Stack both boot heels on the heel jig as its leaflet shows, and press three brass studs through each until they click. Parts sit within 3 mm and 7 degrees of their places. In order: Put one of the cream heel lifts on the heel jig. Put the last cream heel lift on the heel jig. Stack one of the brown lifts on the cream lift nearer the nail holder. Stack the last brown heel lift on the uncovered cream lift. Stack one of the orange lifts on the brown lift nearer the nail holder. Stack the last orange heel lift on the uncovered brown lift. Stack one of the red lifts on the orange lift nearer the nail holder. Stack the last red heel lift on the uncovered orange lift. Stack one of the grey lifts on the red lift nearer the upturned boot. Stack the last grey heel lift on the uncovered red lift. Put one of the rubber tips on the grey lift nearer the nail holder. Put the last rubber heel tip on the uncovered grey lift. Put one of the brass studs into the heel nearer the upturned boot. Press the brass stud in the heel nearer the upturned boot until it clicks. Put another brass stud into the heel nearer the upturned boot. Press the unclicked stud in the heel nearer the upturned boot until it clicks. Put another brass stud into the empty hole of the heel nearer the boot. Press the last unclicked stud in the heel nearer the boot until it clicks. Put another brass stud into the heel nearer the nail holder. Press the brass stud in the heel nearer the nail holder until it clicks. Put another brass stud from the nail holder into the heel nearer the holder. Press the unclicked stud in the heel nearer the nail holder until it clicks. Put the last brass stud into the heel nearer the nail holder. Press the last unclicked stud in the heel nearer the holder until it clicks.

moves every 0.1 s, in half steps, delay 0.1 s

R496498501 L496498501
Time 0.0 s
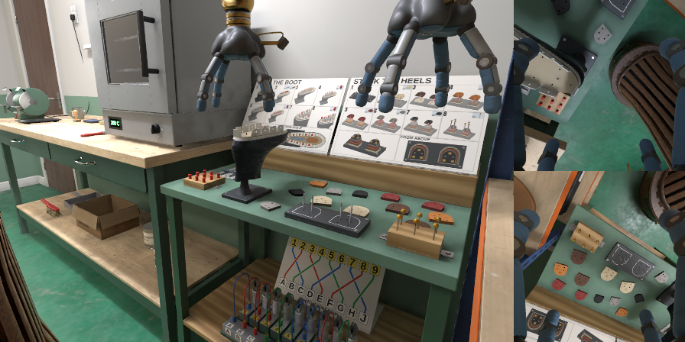C515 R573506387500600500435500576195t500390679i609500679m500609679r391500679e566397291 L490510448500600500565500424196t500610679i610500679m500390679r390500679e450438351

R494504504t500506500i494500500m500494500r506500500 L480500508e486522510
R490514509t500512500i489500500m500489500r511500500 L455500518e468548518
R485524514t500511500i489500500m500489500r511500500 L433500529e470546519
R481530517t500509500i489500500m500489500r511500500 L415500536e483532517
R481534517t500506500i489500500m500489500r511500500 L408502538
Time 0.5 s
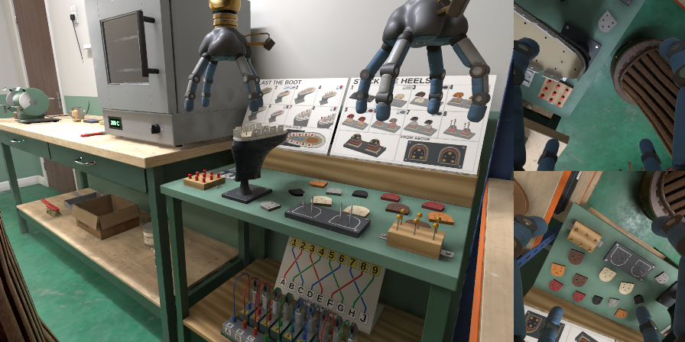C515 R572510390500600500435500576176t500402679i598500679m500598679r402500679e566399293 L480510452500600500565500424196t500610679i610500679m500390679r390500679e445445354

R484536516t500505500i489500500m500489500r511500500 L406502539
R483536517t500505500i489500500m500489500r511500500 L408502538
R481536519t500507500i489500500m500489500r511500500 L408502538
R501496498t500508500i489500500m500489500r511500500 L511500493500500500500
Rt500508500i489500500m500489500r511500500
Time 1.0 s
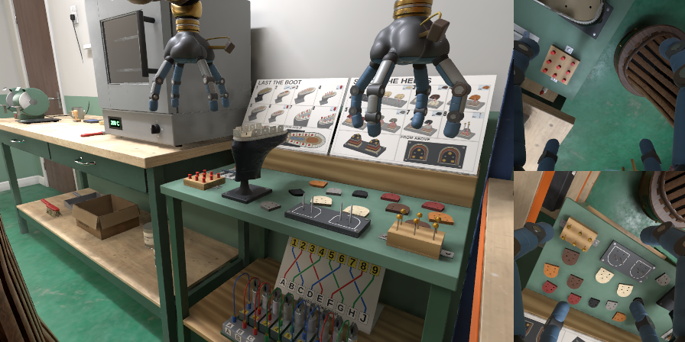C515 R569517393500600500435500576149t500412679i581500679m500581679r419500679e566405297 L456511462500600500565500424196t500610679i610500679m500390679r390500679e441453360

Rt500508500i489500500m500489500r511500500
Rt500509500i489500500m500489500r511500500 L498498499
Rt500509500i488500500m500488500r512500500
Rt500509500i488500500m500488500r512500500
Rt500509500i488500500m500488500r512500500e494516498
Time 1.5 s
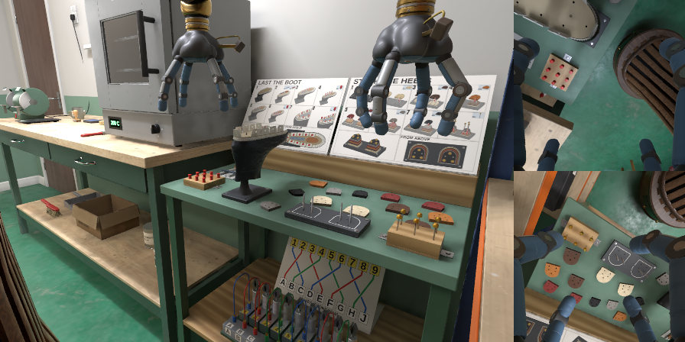C515 R570516393500600500435500576119t500426679i564500679m500564679r436500679e566405297 L464510459500600500565500424196t500610679i610500679m500390679r390500679e442451358

Rt500511500i494500500m500494500r506500500e482544490
Rt500512500i496500500m500496500r504500500e472570484
R498496499500500500500t500512500 L497496497
Rt500502499i494500499m500494499r507500499
Rt500501499i494500499m500494499
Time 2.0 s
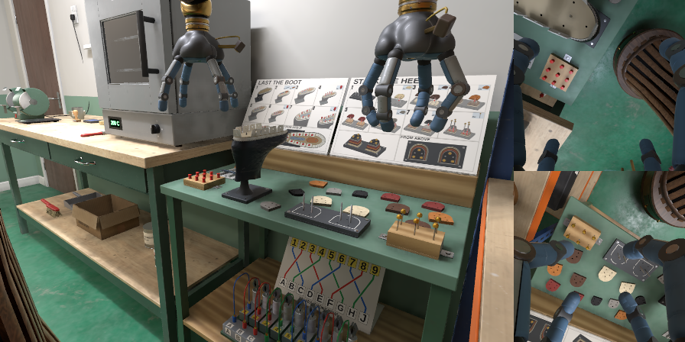C515 R571515393501600500435500576093t500443679i556500679m500556679r445500679e566405296 L464511459500600500564500424196t500610679i610500679m500390679r390500679e442451357

Rt500500499
R497500497r502500499
R498498499e505492510
Re510478514
Re511474517
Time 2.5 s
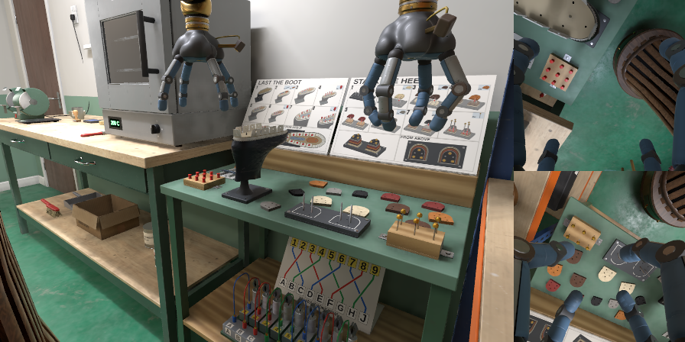C515 R571515393500600500435500576088t500443678i550500678m500550678r451500678e566404297 L464510459500600500564500424196t500610679i610500679m500390679r390500679e442451357

Re508480513
R495498502
hold
hold
hold
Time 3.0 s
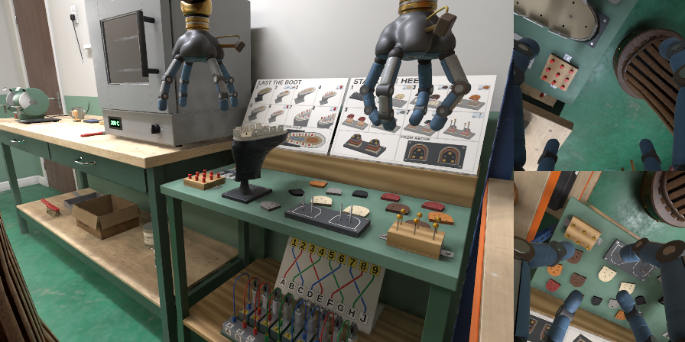C515 R571515393500600500435500576088t500443678i550500678m500550678r451500678e568400299 L464510459500600500564500424196t500610679i610500679m500390679r390500679e442451358

Rt500503500i505500500m500505500r495500501 B500498504
B502492515
R497498501t500502501 B504486526
B505485528
B503491517
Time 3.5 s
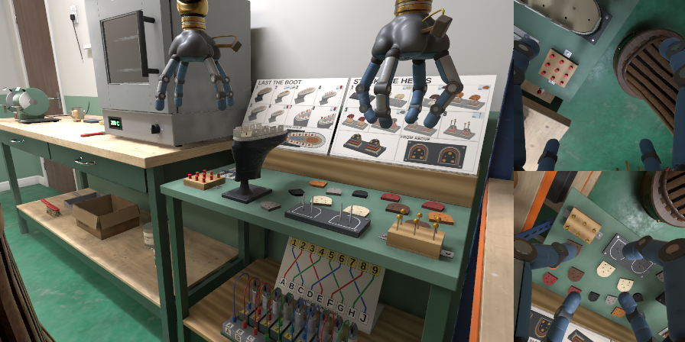C515 R572514400500600500431500573090t500445679i555500678m500555678r446500679e573400304 L461510460500600500569500427196t500610679i610500679m500390679r390500679e444451357

B501497506
B500500502
B500499503
B500498505
B501497506
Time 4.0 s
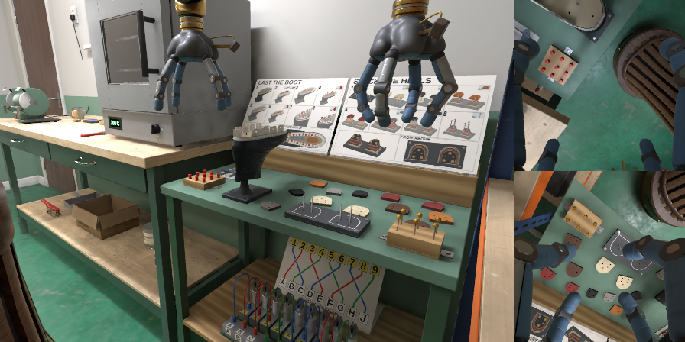C515 R572514403501600500429500571090t500445679i555500678m500555678r446500679e577400308 L460510460501600500570500429196t500610679i610500679m500390679r390500679e447451357

B502496507
B502495509
B501494510
B501494511
B502494513
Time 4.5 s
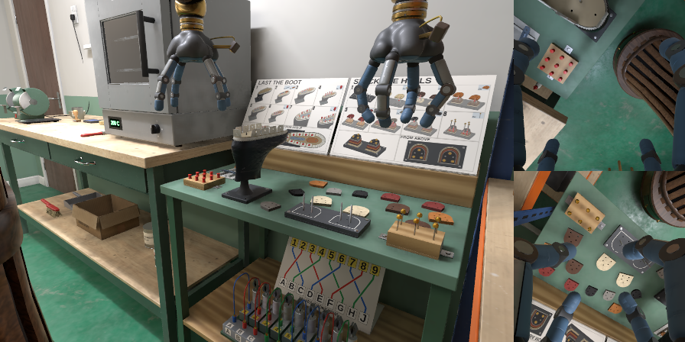C515 R574515407500600500427500569090t500445679i555500678m500555678r446500679e580400312 L460510460500600500573500431196t500610679i610500679m500390679r390500679e449451357

B502493514
B502492514
B502492515
B503492516
B503492516
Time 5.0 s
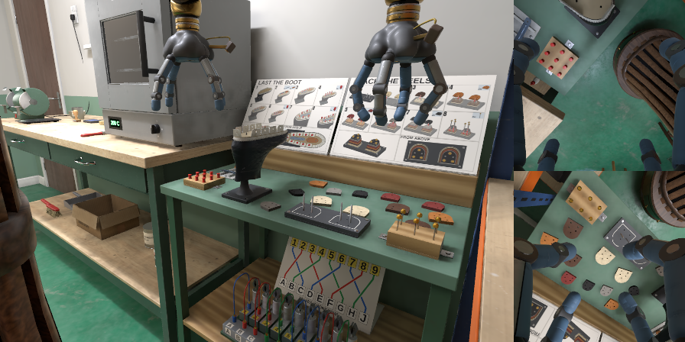C515 R574515414500600500423500564090t500445679i555500678m500555678r446500679e586400319 L457510461500600500576500436196t500610679i610500679m500390679r390500679e452451357

B503491517
B502491517
B502491517
B503491517
B503491518
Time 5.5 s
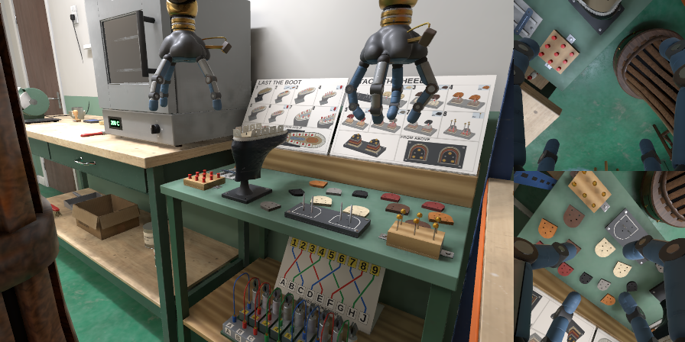C515 R574514422500600500419500559090t500445679i555500678m500555678r446500679e592400328 L454510461500600500580500441196t500610679i610500679m500390679r390500679e456451357

B503492517
B502492517
B502492516
B502492516
B503492515
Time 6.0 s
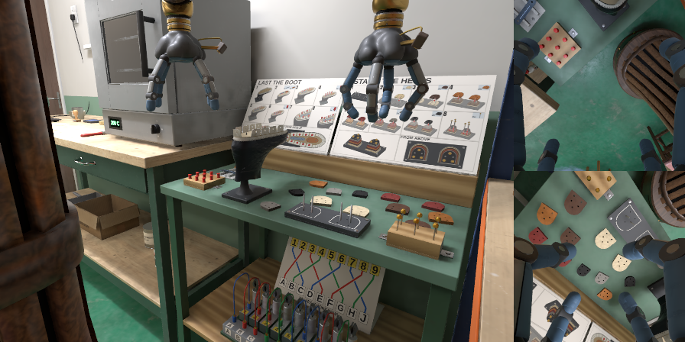C515 R573515430500600500416500554090t500445679i555500678m500555678r446500679e597400338 L451510461500600500584500446196t500610679i610500679m500390679r390500679e460451358

B502492514
B502493512
B502494511
B502495511
B501495510
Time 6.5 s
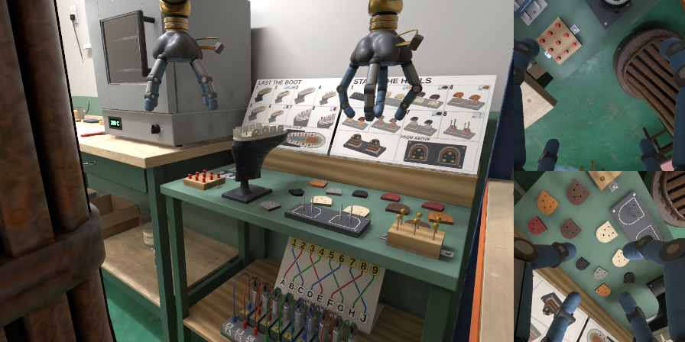C515 R573515436500600500413500550090t500445679i555500678m500555678r446500679e602400346 L450510461500600500587500450196t500610679i610500679m500390679r390500679e463451359

B501496508
B501497507
B501497505
B500498504
hold
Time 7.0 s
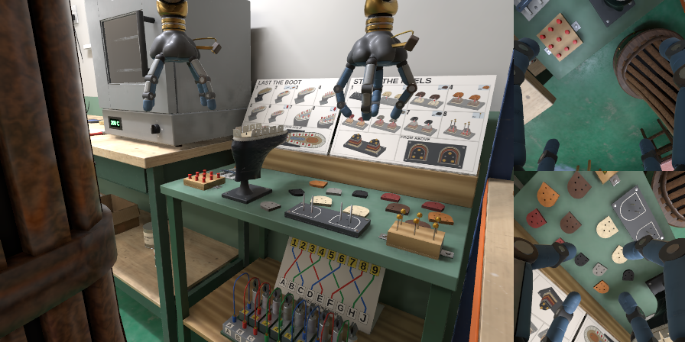C515 R572514440500600500412500547090t500445679i555500678m500555678r446500679e604400350 L448510461500600500588500453196t500610679i610500679m500390679r390500679e465451359

hold
hold
hold
hold
hold
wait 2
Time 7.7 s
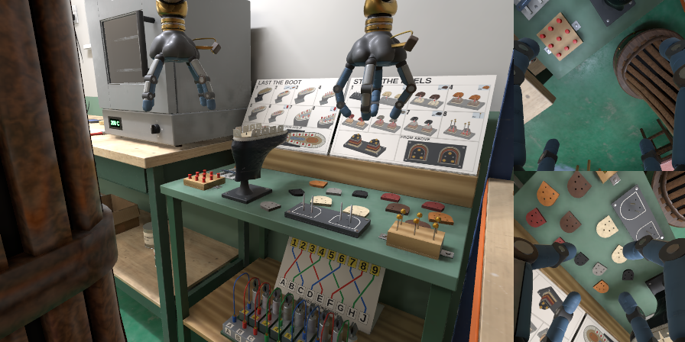C515 R572515440500600500412500547090t500445679i555500678m500555678r446500679e604400351 L448510461500600500588500453196t500610679i610500679m500390679r390500679e465451359

hold
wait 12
B499505502
B497517509
B495533517
B493545522
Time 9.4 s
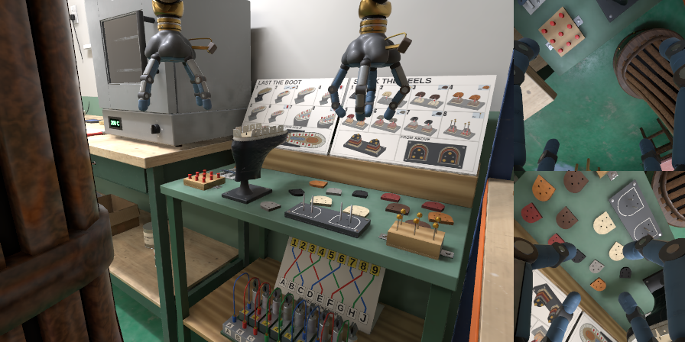C515 R567515443500600500411499545090t500445679i555500678m500555678r446500679e601400354 L443510462500600501589501454196t500610679i610500679m500390679r390500679e462451360

B492551525
B492550525
B494542521
B496527514
B498510506
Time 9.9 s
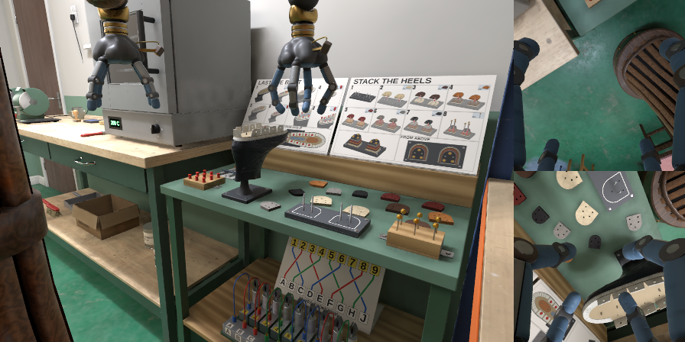C515 R530514464501600500407501537090t500445679i555500678m500555678r446500679e575400377 L404511472501600500593499463196t500610679i610500679m500390679r390500679e436451371

hold
hold
hold
hold
hold
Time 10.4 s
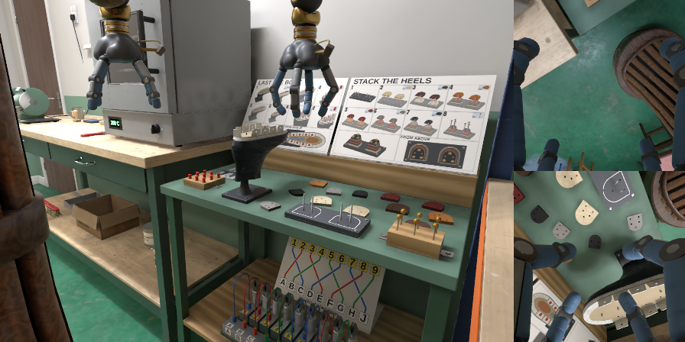C515 R533515463500600500407500537090t500445679i555500678m500555678r446500679e572400378 L407510471500600500593500463196t500610679i610500679m500390679r390500679e433451371

hold
hold
hold
hold
L499500499
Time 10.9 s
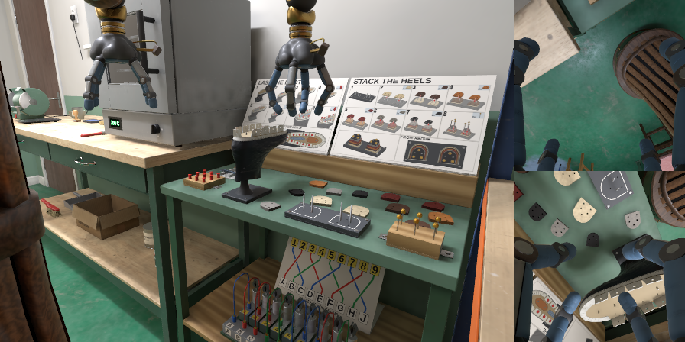C515 R531514464500600500407500537090t500445679i555500678m500555678r446500679e572400379 L405510471500600500593500463196t500610679i610500679m500390679r390500679e433451371

Re495528491
Re490558477
Re486568470
R496498498e483568470
Re480568472
